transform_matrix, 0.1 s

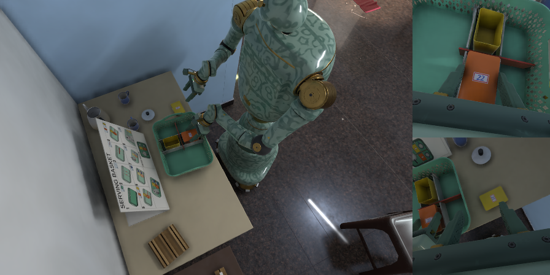R 367 -222 176, 54 -16 -83, -27 -96 0, 62. L 438 -55 64, 64 -10 -76, -15 -99 1, 58. Base. Camera 658 540 1310, -21 -39 -90, -88 47 0
right matrix: 0.796 -0.273 0.541 0.367 -0.224 -0.962 -0.156 -0.222 0.563 0.003 -0.827 0.176; gripper: 0.062
left matrix: 0.756 -0.149 0.637 0.438 -0.110 -0.989 -0.101 -0.055 0.645 0.006 -0.764 0.064; gripper: 0.058
base: 0.000 0.000 0.000

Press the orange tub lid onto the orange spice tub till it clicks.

right matrix: 0.796 -0.273 0.541 0.367 -0.224 -0.962 -0.156 -0.222 0.563 0.003 -0.827 0.175
left matrix: 0.759 -0.147 0.635 0.438 -0.107 -0.989 -0.101 -0.054 0.643 0.009 -0.766 0.063; gripper: 0.047
